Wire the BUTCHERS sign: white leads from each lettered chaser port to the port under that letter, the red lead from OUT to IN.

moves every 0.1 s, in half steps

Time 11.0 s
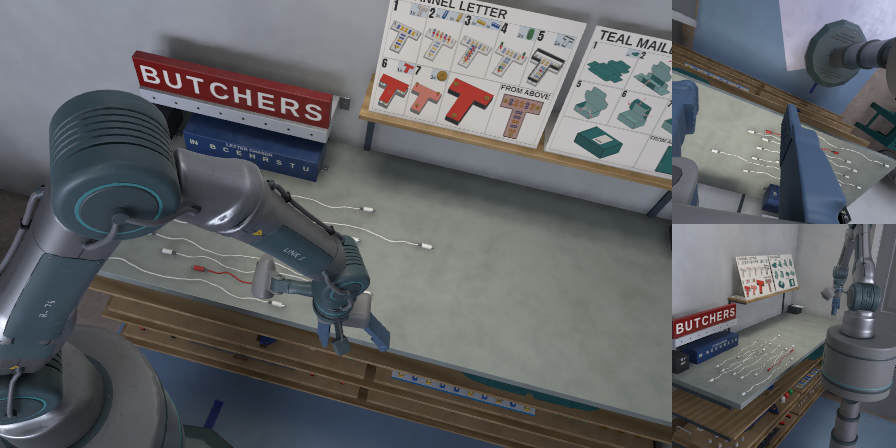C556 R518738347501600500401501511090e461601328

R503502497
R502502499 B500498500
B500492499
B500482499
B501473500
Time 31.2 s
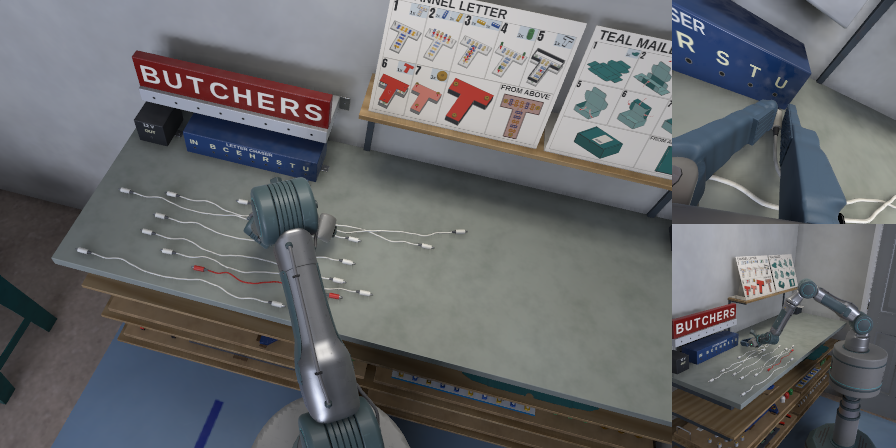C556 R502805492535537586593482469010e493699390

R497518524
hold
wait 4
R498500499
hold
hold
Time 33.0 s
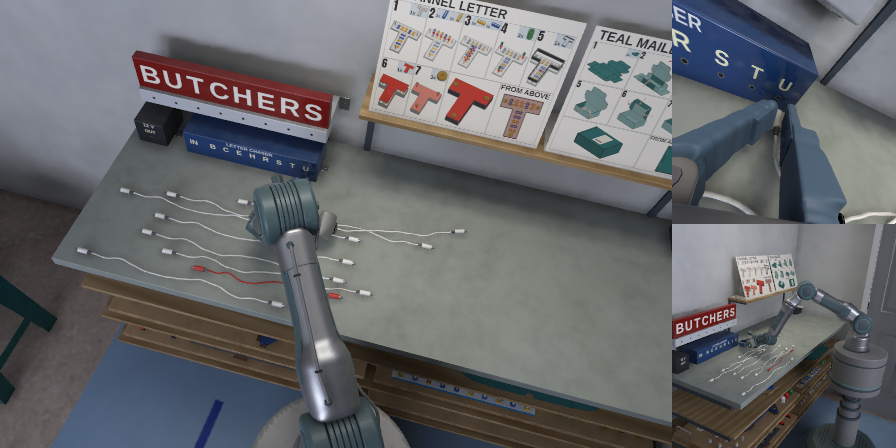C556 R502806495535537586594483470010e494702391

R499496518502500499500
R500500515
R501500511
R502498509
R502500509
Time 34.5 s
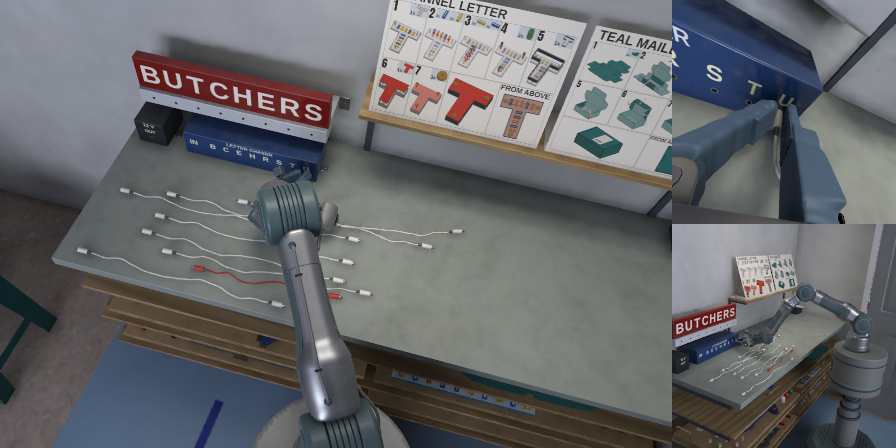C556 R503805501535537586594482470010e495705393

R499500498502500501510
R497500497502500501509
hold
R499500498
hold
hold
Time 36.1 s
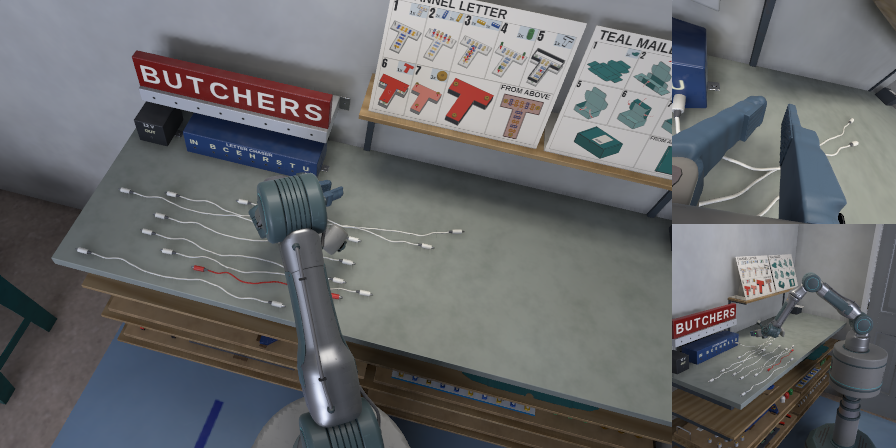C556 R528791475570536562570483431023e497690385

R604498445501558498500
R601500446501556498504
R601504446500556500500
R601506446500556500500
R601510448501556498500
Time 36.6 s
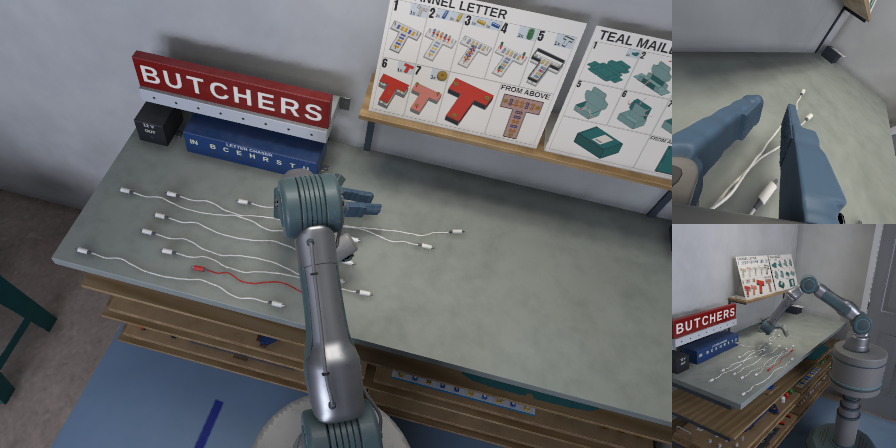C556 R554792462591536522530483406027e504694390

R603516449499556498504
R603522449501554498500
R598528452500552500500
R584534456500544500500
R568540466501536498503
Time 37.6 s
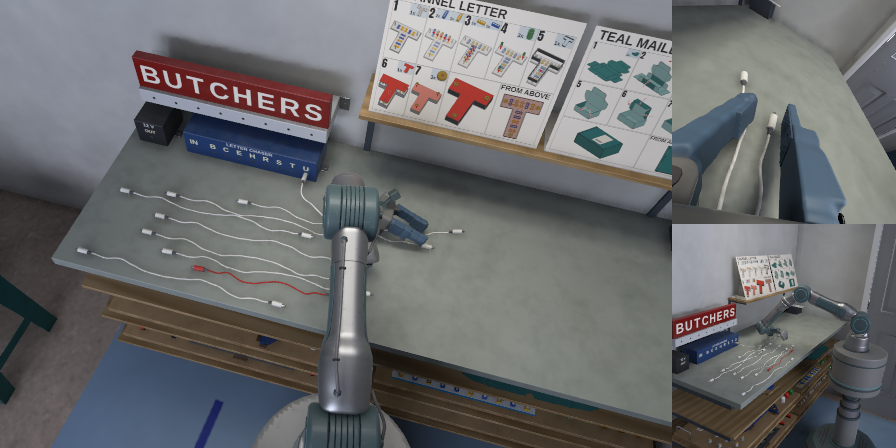C556 R585804449590535474479483404034e524713400

hold
hold
hold
R508512494500502500485
R520524489499504502500
R522532490
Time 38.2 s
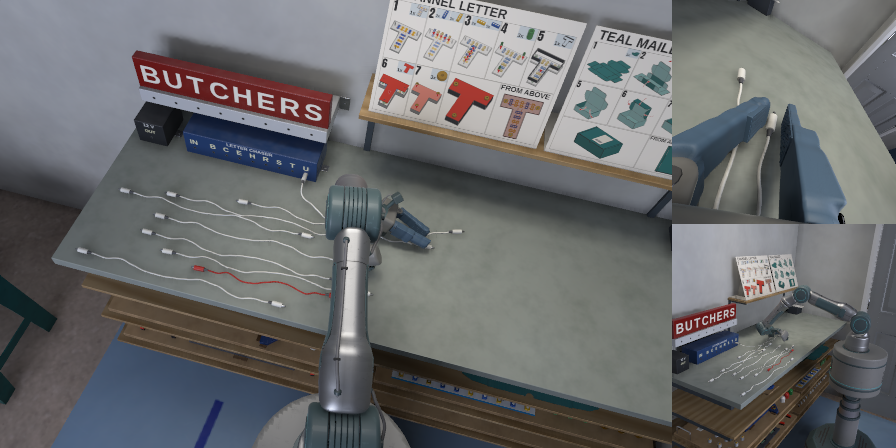C556 R587807447589536472477483404019e525715401

R512526495
R503520497
R499514498
hold
R496506499
R496506499500500500500
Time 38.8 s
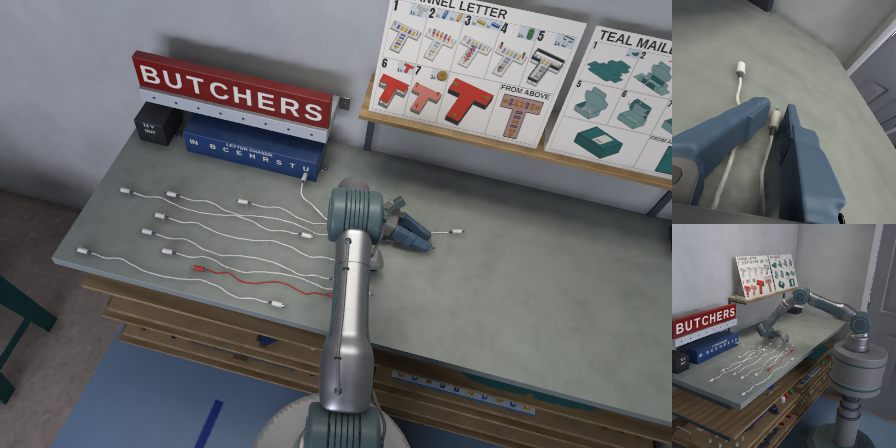C556 R588810447589536472477483404019e526718402

R496506499500500500481
hold
R497506497
hold
hold
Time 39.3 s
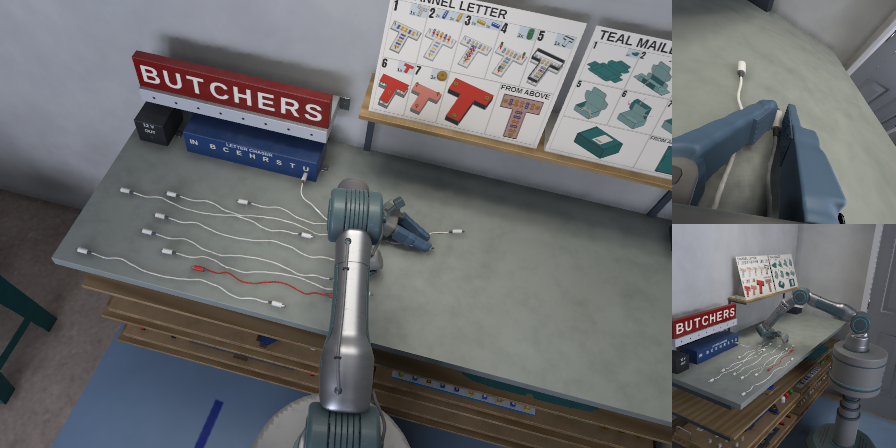C556 R588811447589535473477483404010e526718402

hold
R492476500
R485444500500498500500
R480408503500494500500
R479394502498490501500
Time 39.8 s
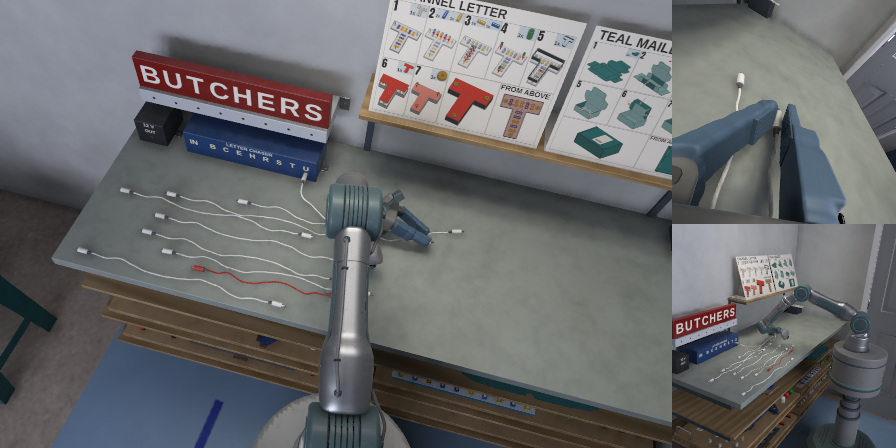C556 R587804447590536474478483404010e525710399

R480384505498488501500
R483380501498488499500
R488378499498486499500
R492378498498486499500
R498378499498486501500
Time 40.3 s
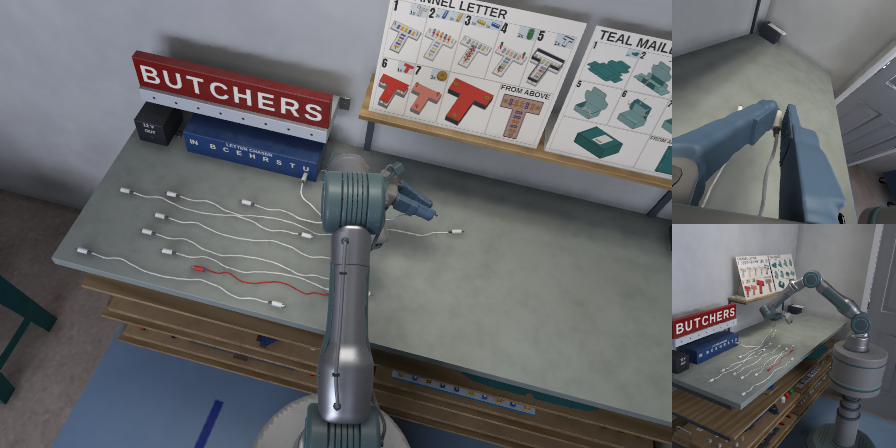C556 R583771448592536485491481402010e522687386

R503380497498486501500
R507378496498484499500
R514380494498484499500
R521382494498484499500
R529382494498484501500
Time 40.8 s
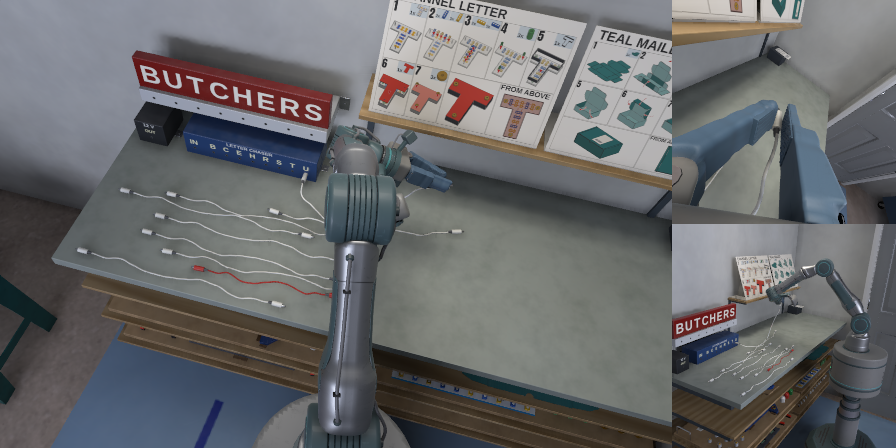C556 R586741447593537497505479402010e523668369

R537386494498482501500
R545388497498482499500
R554394499498484499500
R560396503498484499500
R569404508498484501500
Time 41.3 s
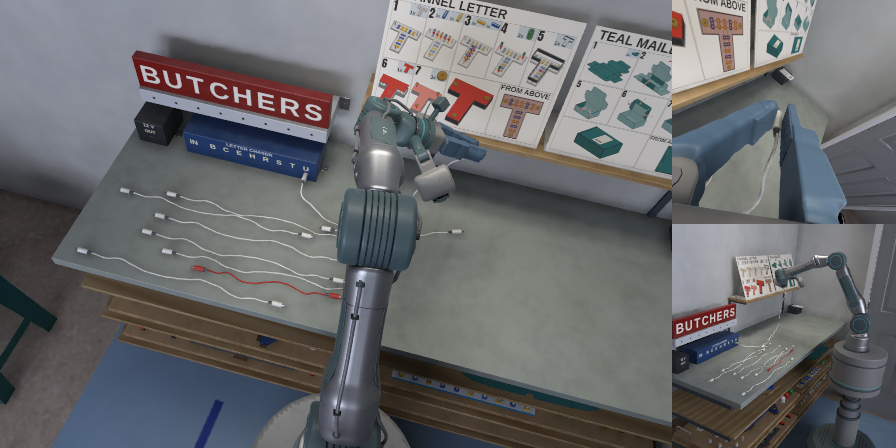C556 R599713447592538509519476405010e528657353

R575410514498484499500
R583420522500484500500
R587426532500484500500
R584436541500486500500
R575448551500488500500
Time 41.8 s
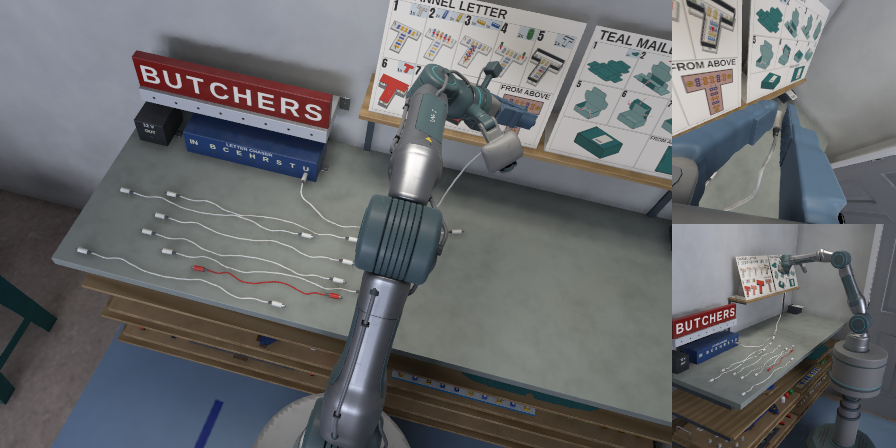C556 R620693453589540520532475409010e535657350

R560462551501490498500
R545472545501494498500
R523486528
hold
hold
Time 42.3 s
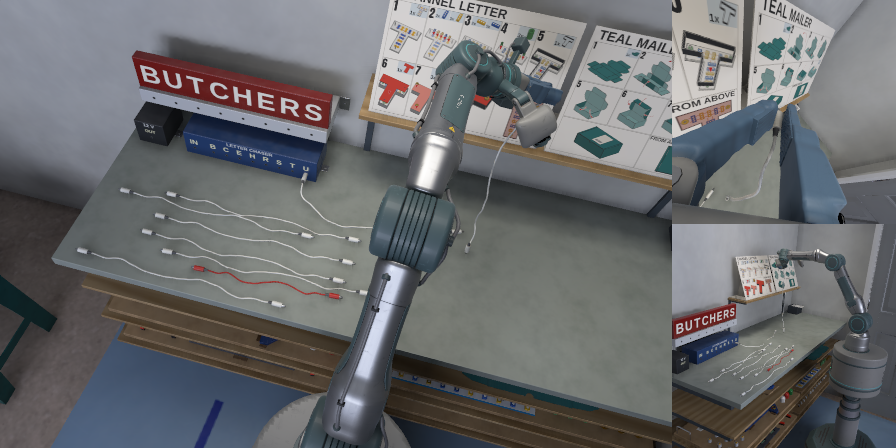C556 R630687463589540524536474410010e540662358

hold
hold
hold
hold
hold
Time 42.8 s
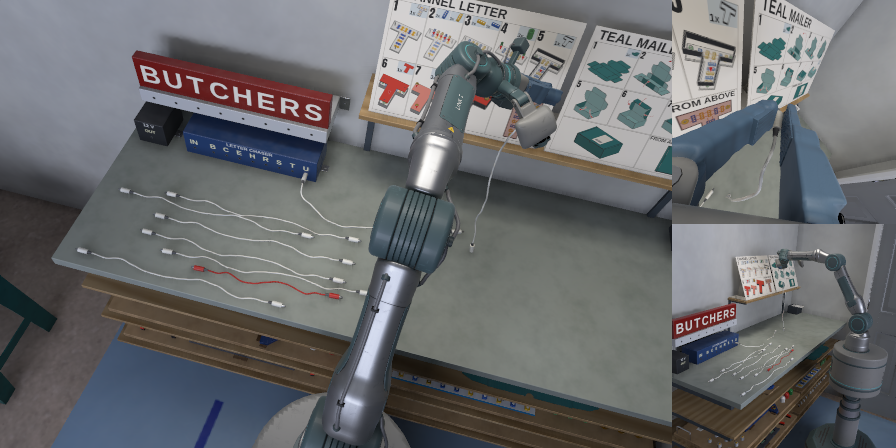C556 R630687462589539524536474410010e540662357

hold
hold
hold
hold
R471518493500498500500
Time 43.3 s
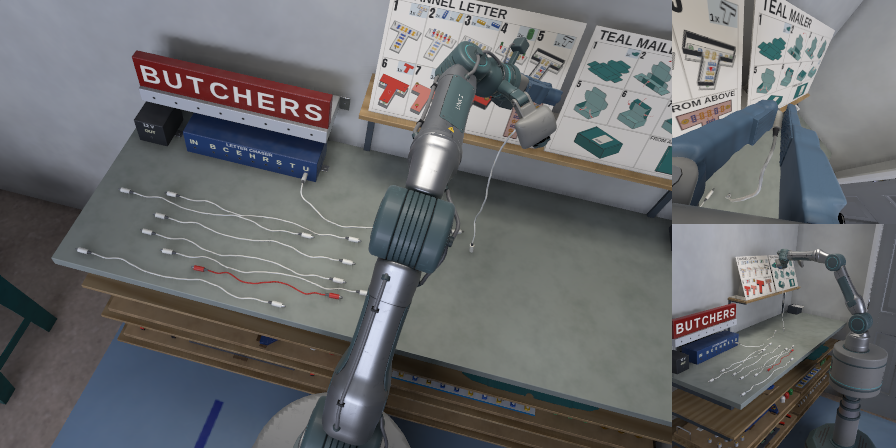C556 R630687462589539524536474410010e540662357

R442538491500496500500
R410556488500492500500
R398568487500488500500
R388578484502484501500
R384582483501482502500
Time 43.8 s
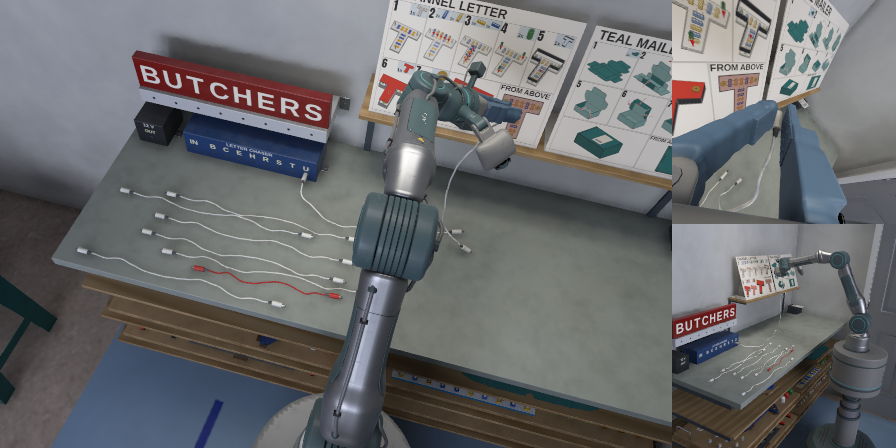C556 R612699461587538530541475413010e532656350

R384584484501482502500
R383586486499482502500
R383588493501480502500
R383588495501480502500
R384588497501480502500
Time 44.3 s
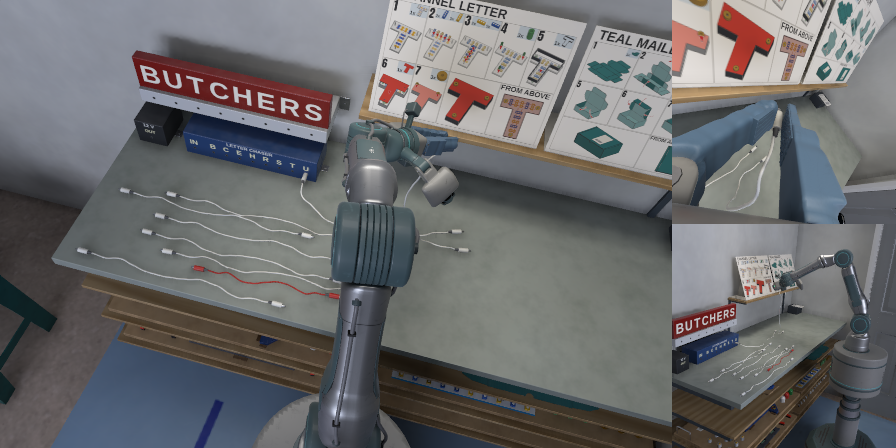C556 R584720458581539545556477420010e524653345

R385588500499478502500
R386590504501478502500
R387590508501478502500
R386592512501478502500
R387590515501476502500
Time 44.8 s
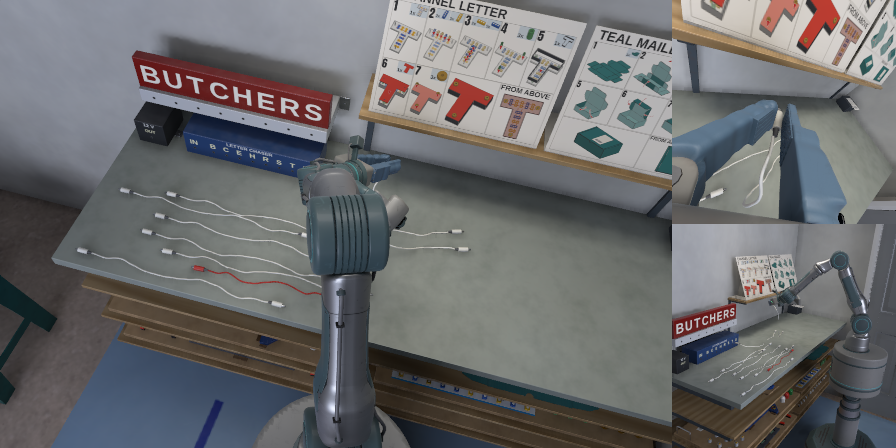C556 R553744460570539560571479432010e516657351

R388590519501476502500
R389590524502478501500
R391592530502478501500
R392594535502478501500
R395594538501478502500
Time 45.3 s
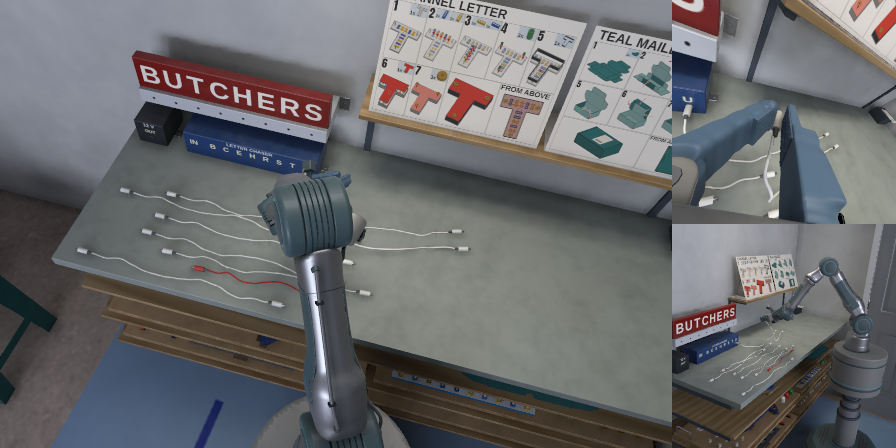C556 R528765466558538572581480445010e504667365

R395592544501478502500
R400592550501478502500
R404592557502478501500
R412590564502480501500
R421586570502482501500
